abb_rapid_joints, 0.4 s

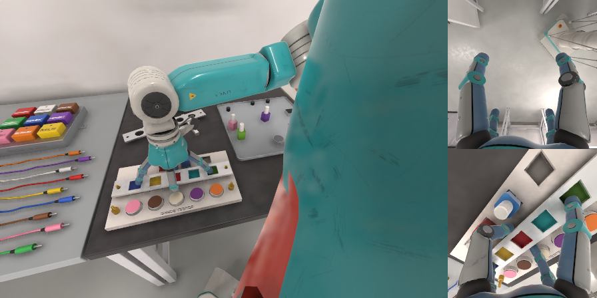R joints 22 40 -49 107 -139 87 102, 344 -229 31, 3 2 -100, -68 73 0, 42, tips 0 -28 123, 84 0 118, 0 28 123, -82 0 118. L joints 92 99 -61 105 -64 111 -57, 349 442 527, 0 0 -100, 0 -100 0, 126, tips 0 73 123, 73 0 123, 0 -73 123, -73 0 123. Torso joints 500. Base. Head -60 45. Camera 117 -70 376, 35 -61 -71, -87 -50 0
T_ROB_R: MoveAbsJ [21.7,39.7,-48.9,107.5,-139.2,87.4,101.7], vmax, fine, tool0;
T_ROB_R: g_MoveTo 42.0;
T_ROB_R: Set_thumb [0.0,-27.9,122.9];
T_ROB_R: Set_index [83.8,0.0,117.7];
T_ROB_R: Set_middle [0.0,27.5,123.5];
T_ROB_R: Set_ring [-82.0,0.0,118.3];
T_ROB_L: MoveAbsJ [92.4,98.9,-60.7,104.7,-64.4,111.4,-57.1], vmax, fine, tool0;
T_ROB_L: g_MoveTo 126.1;
T_ROB_L: Set_thumb [0.0,72.7,123.1];
T_ROB_L: Set_index [72.8,0.0,123.1];
T_ROB_L: Set_middle [0.0,-72.8,123.1];
T_ROB_L: Set_ring [-72.8,0.0,123.1];
Set_torso [500.1];
Set_base [0.0,0.0,0.0];
Set_head [-60.0,44.9];

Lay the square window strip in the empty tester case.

T_ROB_R: MoveAbsJ [22.3,40.3,-48.2,109.6,-138.2,89.3,102.5], vmax, fine, tool0;
T_ROB_R: g_MoveTo 42.7;
T_ROB_R: Set_thumb [0.0,-28.5,122.8];
T_ROB_R: Set_index [82.5,0.0,118.6];
T_ROB_R: Set_middle [0.0,28.6,123.5];
T_ROB_R: Set_ring [-82.6,0.0,117.8];
Set_base [0.0,-0.1,0.0];
